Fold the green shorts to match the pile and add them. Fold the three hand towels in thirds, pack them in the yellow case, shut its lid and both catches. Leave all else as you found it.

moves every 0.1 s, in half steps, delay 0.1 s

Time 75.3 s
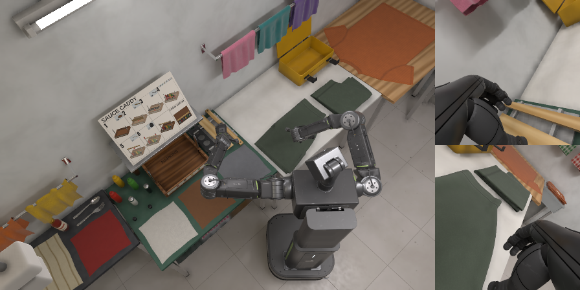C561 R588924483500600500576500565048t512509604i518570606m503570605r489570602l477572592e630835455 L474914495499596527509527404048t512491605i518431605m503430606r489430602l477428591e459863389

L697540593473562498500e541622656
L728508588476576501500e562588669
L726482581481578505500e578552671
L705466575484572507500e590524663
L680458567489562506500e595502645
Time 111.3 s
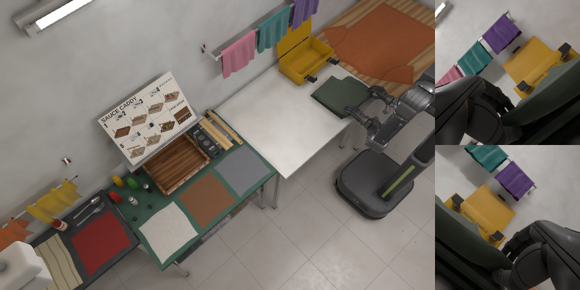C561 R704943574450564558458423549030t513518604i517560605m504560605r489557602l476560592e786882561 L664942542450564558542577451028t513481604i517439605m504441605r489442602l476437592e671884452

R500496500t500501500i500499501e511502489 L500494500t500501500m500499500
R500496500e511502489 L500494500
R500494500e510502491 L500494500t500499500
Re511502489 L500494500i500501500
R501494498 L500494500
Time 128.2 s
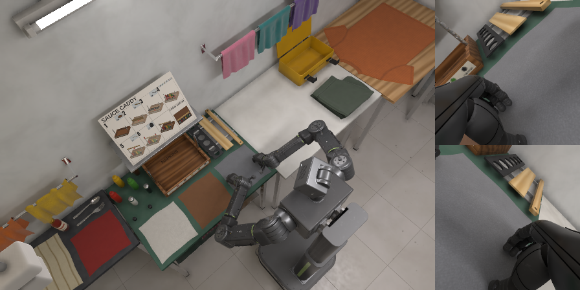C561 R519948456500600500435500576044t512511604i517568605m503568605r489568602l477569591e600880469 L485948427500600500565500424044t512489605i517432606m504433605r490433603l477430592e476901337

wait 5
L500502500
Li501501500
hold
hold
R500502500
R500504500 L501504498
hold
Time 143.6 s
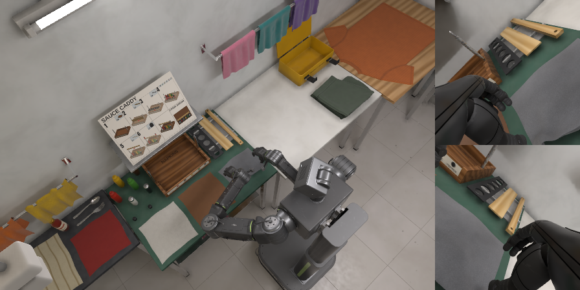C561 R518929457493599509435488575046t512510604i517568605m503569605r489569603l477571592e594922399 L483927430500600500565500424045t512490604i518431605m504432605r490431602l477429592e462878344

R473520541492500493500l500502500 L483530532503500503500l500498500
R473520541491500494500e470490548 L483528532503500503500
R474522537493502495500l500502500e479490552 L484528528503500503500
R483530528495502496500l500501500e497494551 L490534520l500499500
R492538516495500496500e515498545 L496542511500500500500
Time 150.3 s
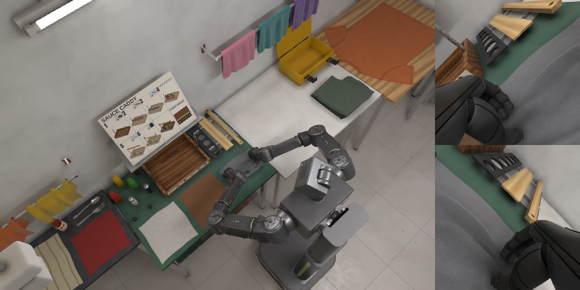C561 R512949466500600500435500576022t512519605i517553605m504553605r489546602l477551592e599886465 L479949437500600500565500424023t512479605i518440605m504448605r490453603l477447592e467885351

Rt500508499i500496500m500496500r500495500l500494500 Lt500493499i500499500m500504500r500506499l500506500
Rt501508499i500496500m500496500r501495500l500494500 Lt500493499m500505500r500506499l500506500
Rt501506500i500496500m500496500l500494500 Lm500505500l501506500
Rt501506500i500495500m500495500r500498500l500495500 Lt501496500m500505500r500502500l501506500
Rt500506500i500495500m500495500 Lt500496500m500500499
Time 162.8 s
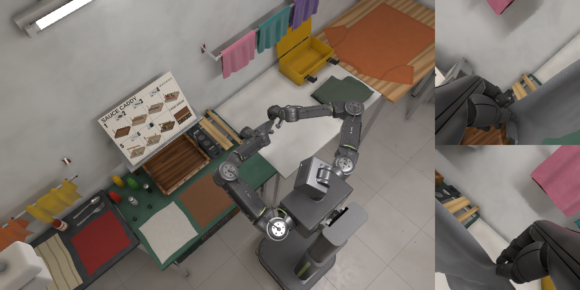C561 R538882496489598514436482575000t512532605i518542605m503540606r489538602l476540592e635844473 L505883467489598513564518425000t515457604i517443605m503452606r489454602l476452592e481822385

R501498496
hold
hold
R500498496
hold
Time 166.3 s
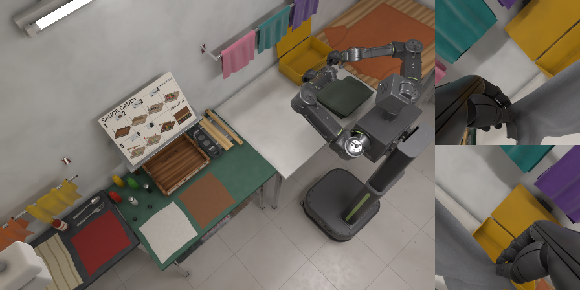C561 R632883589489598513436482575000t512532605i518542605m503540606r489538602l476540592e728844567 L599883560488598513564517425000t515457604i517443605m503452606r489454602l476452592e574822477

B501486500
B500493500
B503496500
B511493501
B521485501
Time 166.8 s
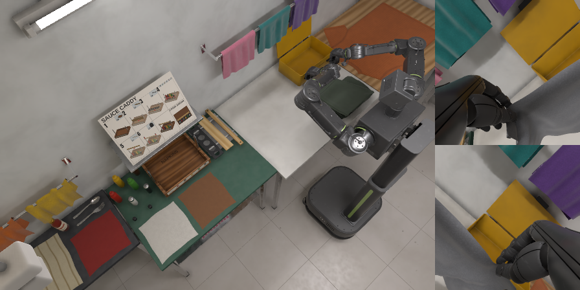C561 R634882592489598514436482575000t512532605i518542605m503540606r489538602l476540592e730844572 L601882563489598514564518425000t515457604i517443605m503452606r489454602l476452592e577822482

B530478500
B539471500
B546466500
B550463500
B552462500
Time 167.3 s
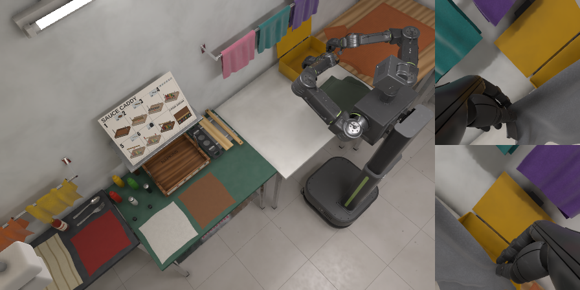C561 R633883616489598513436483575000t512532605i518542605m503540606r489538602l476540592e729844591 L599883587489598513564517425000t515457604i517443605m503452606r489454602l476452592e576822502

B552462500
B550463500
B546467500
B539472500
B531478500
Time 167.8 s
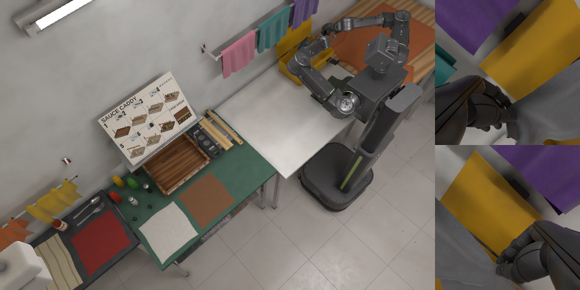C561 R630883648489598513436483575000t512532605i518542605m503540606r489538602l476540592e727844623 L597883619489598513564517425000t515457604i517443605m503452606r489454602l476452592e573822534

B521484500
B511492500
hold
hold
hold
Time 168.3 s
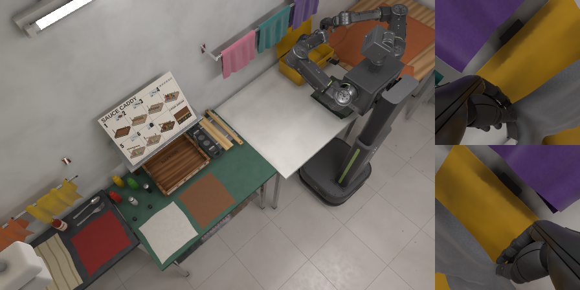C561 R630882656489598514436482575000t512532605i518542605m503540606r489538602l476540592e726844635 L596882628489598513564518425000t515457604i517443605m503452606r489454602l476452592e572821545

L499502502
hold
hold
hold
hold
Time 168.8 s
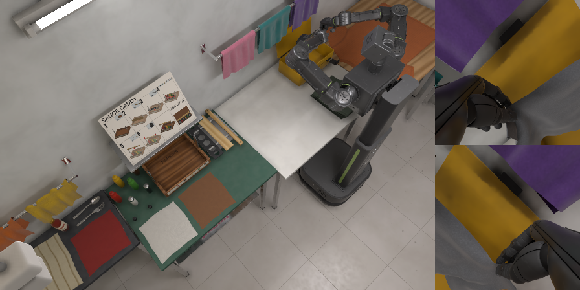C561 R630883657489598513436483575000t512532605i518542605m503540606r489538602l476540592e726844635 L596883628489598513564517425000t515457604i517443605m503452606r489454602l476452592e572822546

hold
hold
hold
hold
hold
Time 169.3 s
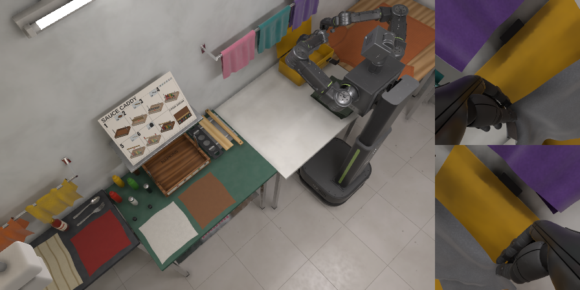C561 R630882657489598514436483575000t512532605i518542605m503540606r489538602l476540592e726844635 L596883628489598513564517425000t515457604i517443605m503452606r489454602l476452592e572822546

hold
hold
hold
hold
hold
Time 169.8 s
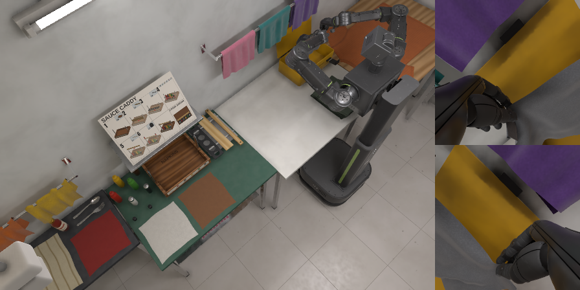C561 R630882656489598514436482575000t512532605i518542605m503540606r489538602l476540592e726844635 L596883628489598513564517425000t515457604i517443605m503452606r489454602l476452592e572822546

hold
hold
hold
hold
hold
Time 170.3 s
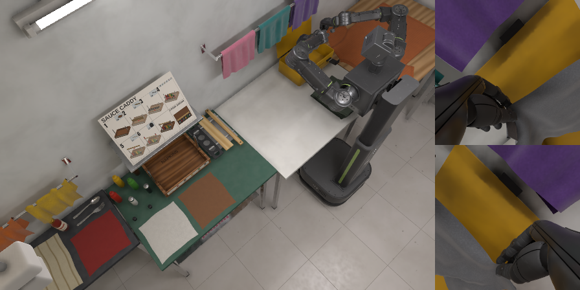C561 R630882656489598514436482575000t512532605i518542605m503540606r489538602l476540592e726844635 L596883628489598513564517425000t515457604i517443605m503452606r489454602l476452592e572822546

hold
hold
hold
hold
hold
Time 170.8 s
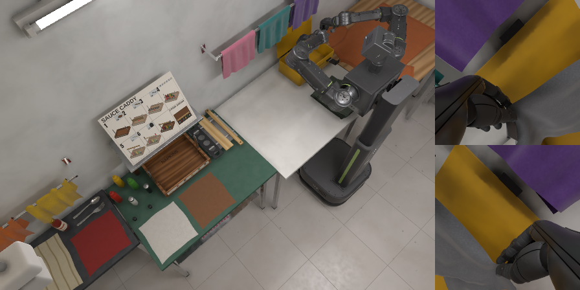C561 R630882656489598514436482575000t512532605i518542605m503540606r489538602l476540592e726844635 L596883628489598513564517425000t515457604i517443605m503452606r489454602l476452592e572822546

hold
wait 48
R498512506 L498512506
R496526516 L496524516
R495536524 L495536524
R493540528 L494538526
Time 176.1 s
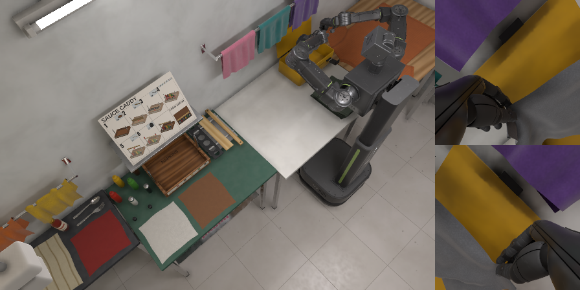C561 R629885658489598513436483575000t512532605i518542605m503540606r489538602l476540592e725845635 L596885630489598513564517425000t515457604i517443605m503452606r489454602l476452592e573824547

R493538528 L494538526
R494538526 L493538523
R494538526 L493538523
R494538526 L493538523
R490536526 L488536525e514528519
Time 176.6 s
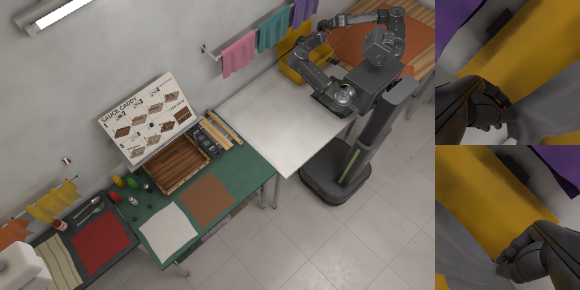C561 R628893664489598513436483575000t512532605i518542605m503540606r489538602l476540592e723849636 L594893636489599513564517425000t515457604i517443605m503452606r489454602l476452592e575831551

R483534526 L483534526e513526516
R479532526 L477532525
R477532525 L475532525
R475530525 L475530525
R475530525 L475530525
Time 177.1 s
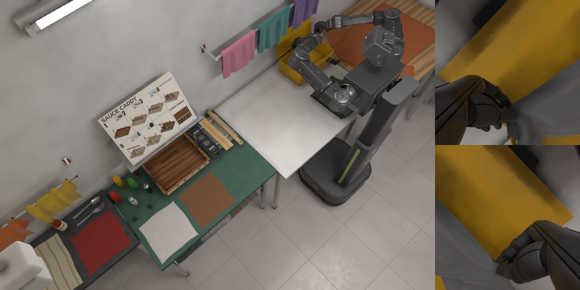C561 R624901671489599513436483575000t512532605i518542605m503540606r489538602l476540592e718852637 L590901642489599513564517425000t515457604i517443605m503452606r489454602l476452592e577837554

R477530525 L477530525
R477530525e464512505 L477532525
R477530525e464506505 L477530525
R478530523e462510504 L476530523e507548509
R483530515 L484530513e507550505
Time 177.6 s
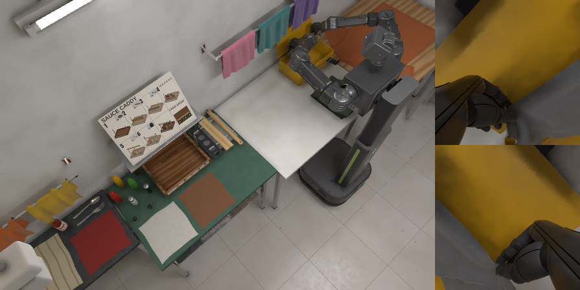C561 R619908676489599513436483575000t512532605i518542605m503540606r489538602l476540592e711854638 L585908648489599513564517425000t515457604i517443605m503452606r489454602l476452592e580844557

R491528505 L491530505e504544501
R499528497 L499528497e502542501
R502526494 L501528496
R502526494 L502526494
R502528494 L502528494e504532500
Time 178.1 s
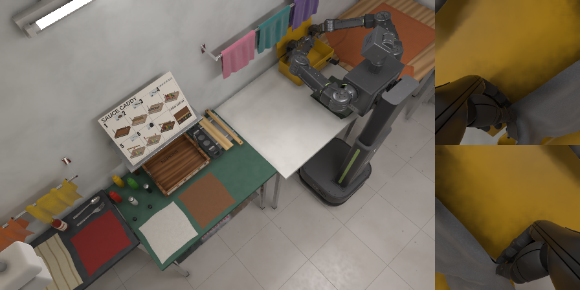C561 R618914678489598514436482575000t512532605i518542605m503540606r489538602l476540592e709857638 L584914649489599513564517425000t515457604i517443605m503452606r489454602l476452592e580852557

R506524490 L507524488e497532492
R512518481 L512520481e493530491
R518516475 L517516474
R520514476 L519514473
R521514474 L519516473
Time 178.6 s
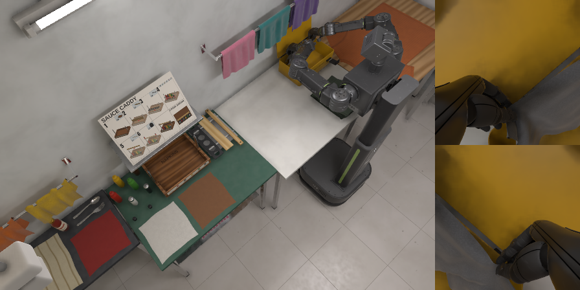C561 R620919675489598514436482575000t512532605i518542605m503540606r489538602l476540592e712859637 L586919647489598513564518425000t515457604i517443605m503452606r489454602l476452592e578856555

R518514475 L518516475
R518514475 L518516475
R518514475 L518514475
R519516473 L519514473
R519516473 L519514473
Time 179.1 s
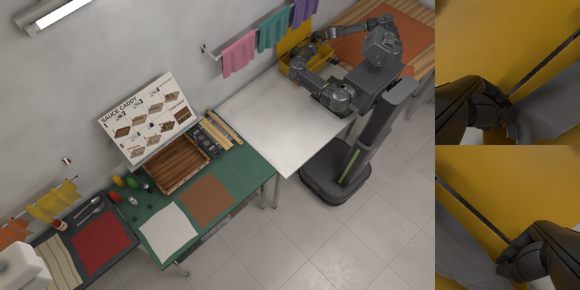C561 R624922671489598514436482575000t512532605i518542605m503540606r489538602l476540592e716861636 L590922642488598513564518425000t515457604i517443605m503452606r489454602l476452592e577858554

R519516473 L521516474
R519514473 L519516473
R518514475 L518514475e499504497
R518512475 L518512475e500502500
R518512475 L518510475
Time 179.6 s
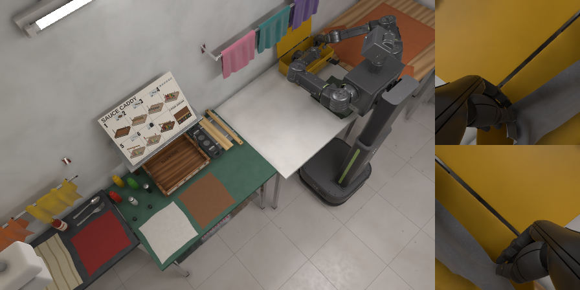C561 R628926666489598514436482575000t512532605i518542605m503540606r489538602l476540592e720862635 L594926637488598513564518425000t515457604i517443605m503452606r489454602l476452592e576859553

R518512475 L518512475
R518510475 L518510475e500500500
R518510475 L518512475e503496503
R518510475 L518510475
R518510475e512498496 L518510475
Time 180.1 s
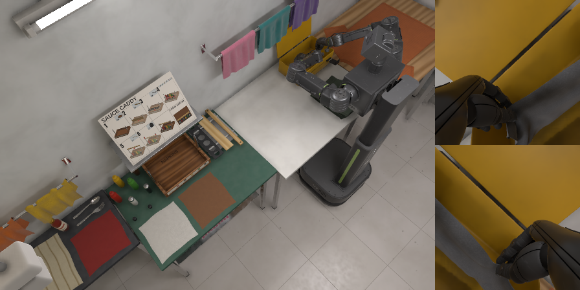C561 R631928662489598514436482575000t512532605i518542605m503540606r489538602l476540592e723863634 L598928633488598513564518425000t515457604i517443605m503452606r489454602l476452592e576860553

R518510475 L518510475
R518512475 L518512475
R518512475 L518512475
R518512477 L518510477
R513506484 L511506483
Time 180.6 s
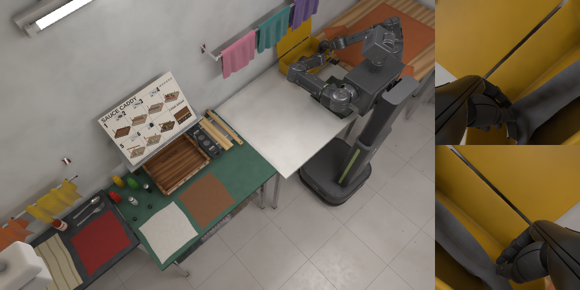C561 R636931657489598514436482575000t512532605i518542605m503540606r489538602l476540592e726864633 L602931628488598513564518425000t515457604i517443605m503452606r489454602l476452592e576861553

hold
hold
L500500496
hold
hold
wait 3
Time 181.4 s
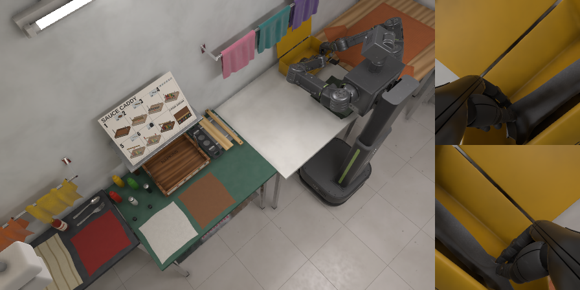C561 R637932656489598514436482575000t512532605i518542605m503540606r489538602l476540592e727864632 L603932627488598513564517425000t515457604i517443605m503452606r489454602l476452592e576861552

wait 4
R497502501 L496504500
R494508504498500499500 L492508503
R491512507 L491512507499500497500
R490512509496500499500 L490512509
R489512513 L487512512497500497500
R485512516497500497500 L485512516
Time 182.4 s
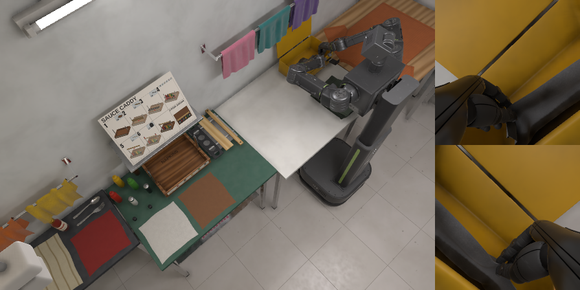C561 R635934657490599512436484575000t512532605i518542605m503540606r489538602l476540592e725865633 L601934629490599512564516425000t515457604i517443605m503452606r489454602l476452592e576863552

R483514517 L483512517497500497500
R482514519497500497500 L483514517
R483514517497500497500 L483514517497500497500
R482512519 L483514517
R483512517497500497500 L482514519497500497500e513504510
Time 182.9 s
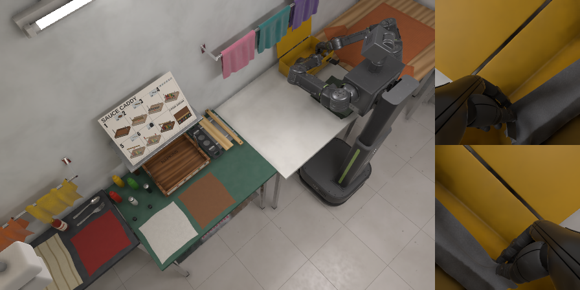C561 R631938662492599509435488575000t512532605i518542605m503540606r489538602l476540592e720866634 L598938633492599510565513425000t515457604i517443605m503452606r489454602l476452592e578865553

R482514519e469500507 L482514519
R483514517497500497500 L483514517497500497500
R484514517 L484514517
R485516516497500497500 L485516516497500497500
R486516514 L485516516e514524501
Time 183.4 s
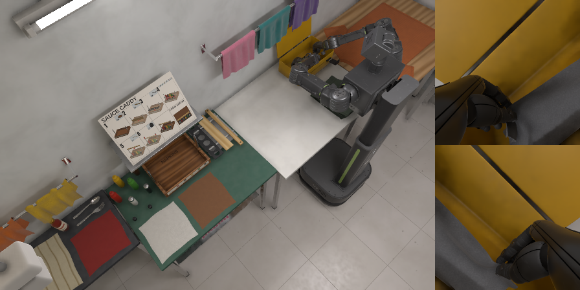C561 R628941665494600507435490575000t512532605i518542605m503540606r489538602l476540592e715866635 L595941636494600508565510425000t515457604i517443605m503452606r489454602l476452592e580866554

R485514516497500497500 L486516514497500497500e515528500
R486514514 L486516514e517528500
R485514516497500497500 L486516514497500497500e519526501
R486516514 L484516513e519524501
R487514512497500497500 L487514512497500497500e521526502
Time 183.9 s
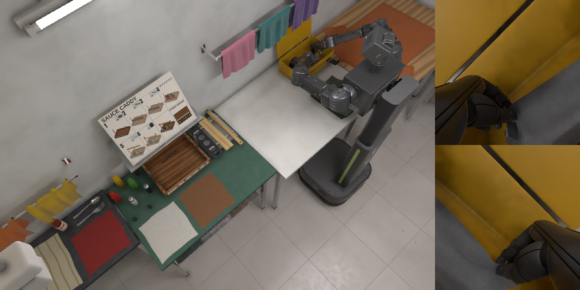C561 R625945669496600505435494576000t512532605i518542605m503540606r489538602l476540592e708868635 L591945640496600505565506424000t515457604i517443605m503452606r489454602l476452592e584871555

R488514508 L488514508e519524501
R491512507 L491514507e521524502
R493512506498502499500 L493512506498500499500e521520502
R496508505 L495508502
hold
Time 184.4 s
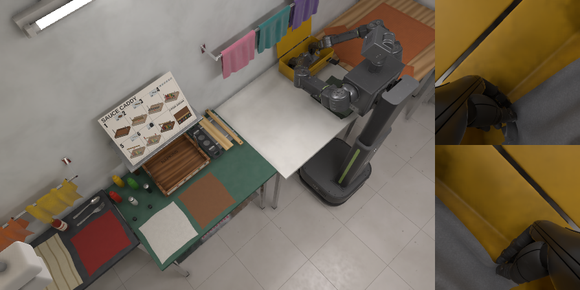C561 R623948671497600503435496576000t512532605i518542605m503540606r489538602l476540592e704869635 L589948643498600503565504424000t515457604i517443605m503452606r489454602l476452592e587876555

L499500497
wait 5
R500498496
R500500494 L502500494
R502502494 L506502491e501512492
R503502493 L507504488e499516491
R505504493 L507504488e499518491
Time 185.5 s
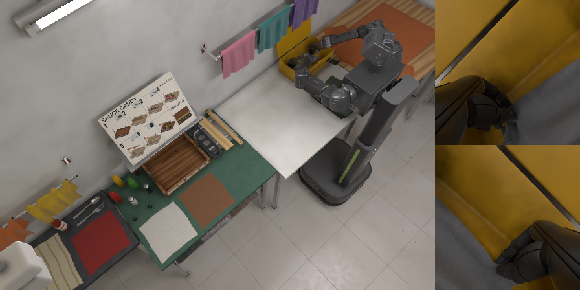C561 R623948671497600503435496576000t512532605i518542605m503540606r489538602l476540592e704869635 L590948642497600503565504424000t515457604i517443605m503452606r489454602l476452592e587876555

R506504491 L507504488e499516491
R505504493 L507504488e501516492
hold
hold
L501500496
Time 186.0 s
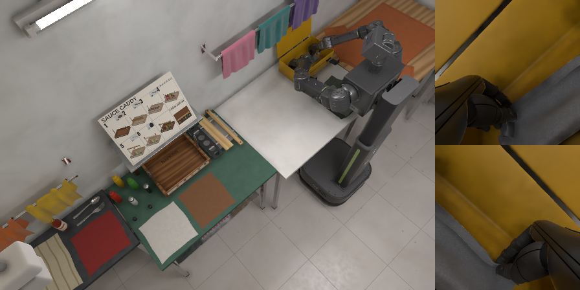C561 R624949671497600503435496576000t512532605i518542605m503540606r489538602l476540592e705870635 L591949640497600503565504424000t515457604i517443605m503452606r489454602l476452592e587879553

Li500506499
hold
R500498496 Lt499490496
Rt502513496i499494498m501498498r500502500l500502500 Lt499493497i500505499m500505498r500499500l500499500
Rt501503498i500503500m501507499r499510501l498508501 Lt498505500i500502499m500498498r500494501l500494500
Rt501492499i500512500m500516499r499517501l499517501 Lt497518501i500499500m500491499r500491500l500490500e503508497
Rt501488500i500516501m500513500r499517500l500517500 Lt497521500i500498500m500489499r500491500
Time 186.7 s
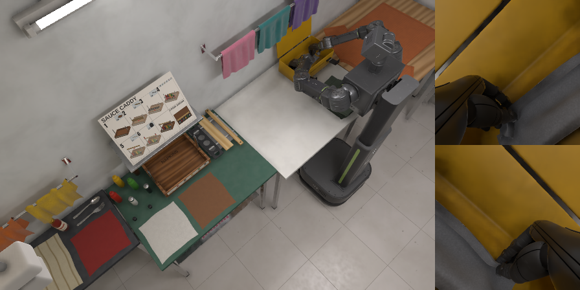C561 R624950670497600503435496576000t512532605i517543606m503544605r489544603l475545593e705870635 L591950640497600503565504424000t515459604i517444605m503452605r489451602l476449592e587880553

Rt500487500i500516500m500512500r501511499l501511499 Lt499519500m500491500r500492500l501492500
Rt500493500i500508499r501506499l501505499 Lt500510500
Rl501503499 Lt500504500
hold
hold
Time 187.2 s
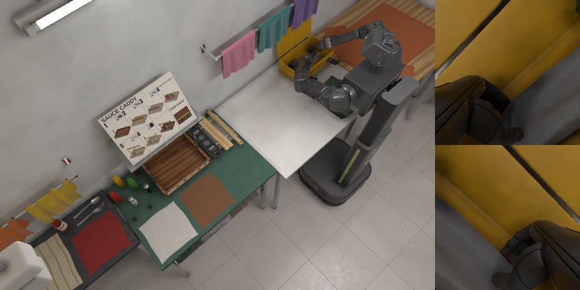C561 R624950670497600503435496576027t513519604i517559605m503559605r489559602l477561591e705870635 L591950640498600503565504424026t513480604i517442605m503441605r489441602l477439592e587881552

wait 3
R501496498 L499496497e505506498
hold
L500496496
R500496496
hold
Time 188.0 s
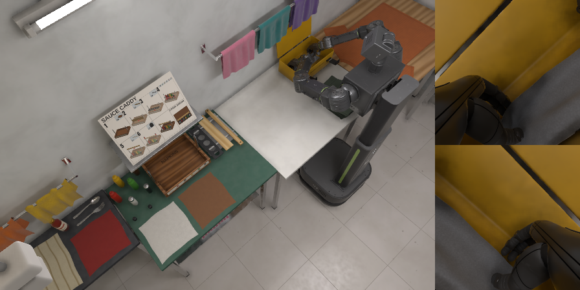C561 R624949670497600503435496576027t513519604i517559605m503559605r489559602l477561591e705870635 L591949640497600503565504424026t513480604i517442605m503441605r489441602l477439592e587881552

hold
R501496498 L499496497
hold
hold
hold
R500488496t500497500i500503500m500504500r500503500l500503500 L501488498t500503500i500497500m500497500r500497500l500497500
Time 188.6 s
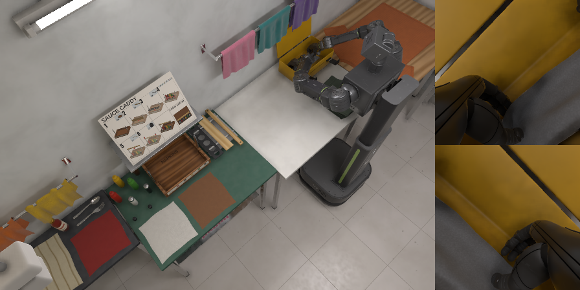C561 R624949670497600503435496576027t513519604i517559605m503559605r489559602l477561591e705869635 L591949640497600503565504424026t513480604i517442605m503441605r489441602l477439592e587881552

R500478496t500494500i500507500m500507500r500507500l500506500 L499478497t500507500i500493500m500493500r500493500l500493500
R501470496i500506500l500506500 L499470497
R501466496 L499466497
R501466496 L498466499
R501468496 L500466500
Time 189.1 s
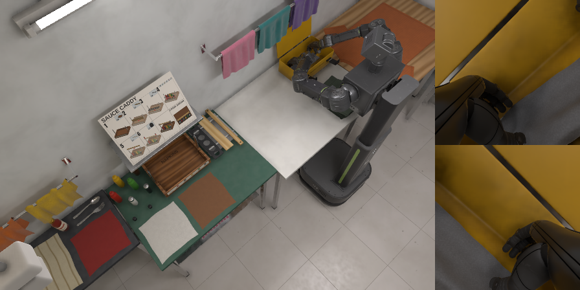C561 R624944670497600503436496576039t513514604i518565605m503565605r489566602l477567591e707867636 L591944641498600503565504424039t513487604i517435605m503434605r489434602l477432592e584879551

R501468496 L498468499
R501466496 L498466499
R504454491 L500456494
R508442486 L506442490502500501500
R510432485502498501500 L510434485
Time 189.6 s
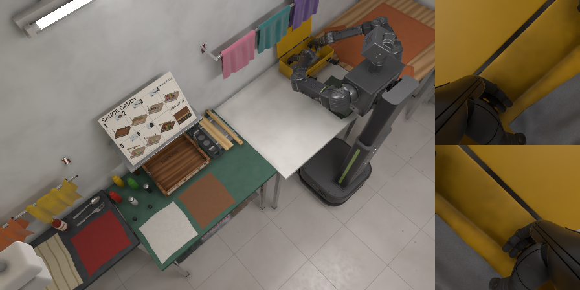C561 R625936669497600503436496576040t512514604i518565605m503566605r489566602l477567591e710863636 L591936641497600503565504424040t513487604i517435605m503434605r489434602l477432592e581876551

R511428483e525464503 L511430483e474468496
R511428483 L512428481502500501500e474464496
R514430482502500501500 L514428482e476454501
R516432476 L518432477e476442501
R523436470 L523436470e478430506
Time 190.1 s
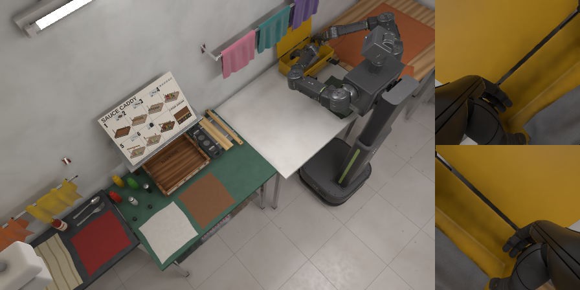C561 R628921666496600504435494576040t513514604i518565605m503566605r489566602l477567591e717856637 L594921637497600505565506424040t513487604i517435605m503434605r489434602l477432592e575868550

R527436465 L527438465e479420505
R530440462 L528440462e481414503
R530438462 L528438462e488412504
R527444464 L526442463e492412503
R519458473 L517458472e499438504
